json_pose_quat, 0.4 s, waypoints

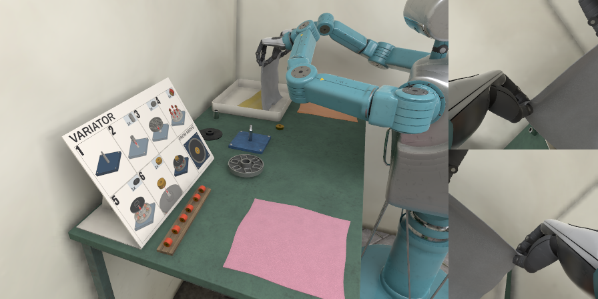R 769 -170 222, 43 9 -90, 88 19 44, 0, tips 16 32 123, 22 45 124, 5 46 125. L 725 26 223, 43 9 -90, -88 -20 -44, 0, tips 16 -34 123, 20 -46 124, 4 -44 124. Base. Camera -37 1072 565, 59 -63 -50, -73 -68 0
{"right": {"position": [0.769, -0.170, 0.222], "rotation": [0.141, 0.612, 0.759, 0.175], "gripper": 0.000, "thumb": [0.016, 0.032, 0.123], "index": [0.022, 0.045, 0.124], "middle": [0.005, 0.046, 0.125]}, "left": {"position": [0.725, 0.026, 0.223], "rotation": [0.173, -0.760, 0.610, -0.141], "gripper": 0.000, "thumb": [0.016, -0.034, 0.123], "index": [0.020, -0.046, 0.124], "middle": [0.004, -0.044, 0.124]}, "base": [0.000, 0.000, 0.000]}

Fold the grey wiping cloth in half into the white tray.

{"right": {"position": [0.747, -0.175, 0.252], "rotation": [0.133, 0.614, 0.760, 0.167], "thumb": [0.017, 0.045, 0.120], "index": [0.020, 0.036, 0.120], "middle": [0.004, 0.041, 0.122]}, "left": {"position": [0.704, 0.021, 0.252], "rotation": [0.167, -0.762, 0.612, -0.133], "thumb": [0.017, -0.046, 0.119], "index": [0.019, -0.036, 0.120], "middle": [0.004, -0.041, 0.122]}}
